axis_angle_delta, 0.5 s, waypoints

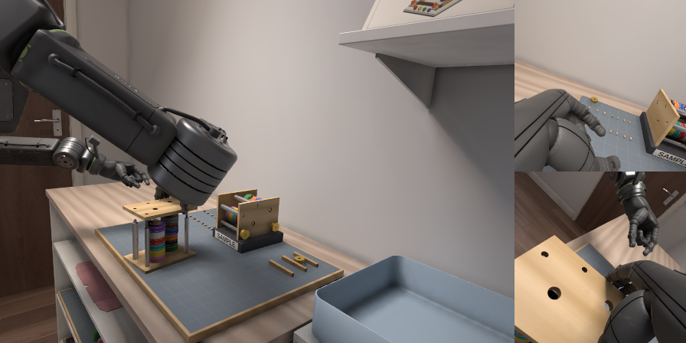R 414 -52 146, -6 0 -100, -9 100 0, 81, tips 13 -14 101, 17 95 101, 3 94 103, -10 94 100, -23 87 86. L 426 139 159, 36 -78 -51, -90 -43 1, 15, tips 13 -20 104, 13 -59 105, 6 -37 62, -8 -33 55, -18 -33 49. Base. Camera 19 -768 401, 67 71 -20, 73 -68 6

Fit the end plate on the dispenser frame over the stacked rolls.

right position: 0.0 0.1 -0.8; thumb: -0.2 1.7 0.3; index: -0.1 -1.4 0.4; middle: 0.1 -0.7 0.1; ring: 0.0 -0.7 0.2; little: 0.0 0.0 0.0
left position: 0.0 0.0 0.0; rotation: 0.98 -0.18 0.01 0.1; gripper: 1.5; thumb: 0.0 0.0 0.0; index: 0.0 0.0 0.0; middle: 0.0 0.0 0.0; ring: 0.0 0.0 0.0; little: 0.0 0.0 0.0
